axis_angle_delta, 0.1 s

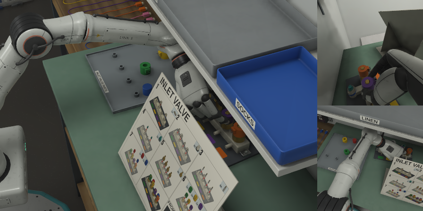R 815 -99 85, 62 -27 -74, -37 -93 4, 16, tips 23 41 176, 22 92 177, 9 64 89, -14 61 80, -31 60 72. Base. Camera 407 -1131 1130, 14 72 -68, 98 -22 -3

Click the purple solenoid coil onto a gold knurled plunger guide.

position: 0.0 -0.1 -0.1; rotation: -0.08 0.10 0.99 0.5; gripper: 0.2; thumb: 0.1 0.0 0.0; index: 0.0 -0.1 0.0; middle: 0.0 0.0 0.0; ring: 0.0 0.0 0.0; little: 0.1 0.0 0.1
base: 0.0 0.0 0.0
